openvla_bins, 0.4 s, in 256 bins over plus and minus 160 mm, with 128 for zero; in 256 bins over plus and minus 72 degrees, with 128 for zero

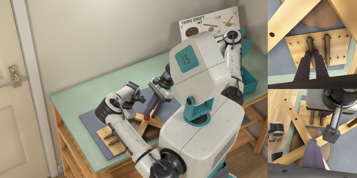R 62 115 1897, -46 79 42, -52 -62 59, 0. L -88 207 1915, -30 79 53, 56 60 -58, 13. Base. Camera 2284, 3 -71 -71

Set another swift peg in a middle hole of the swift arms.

128 128 128 128 128 128 0 128 122 121 131 131 125 0 128 128 128
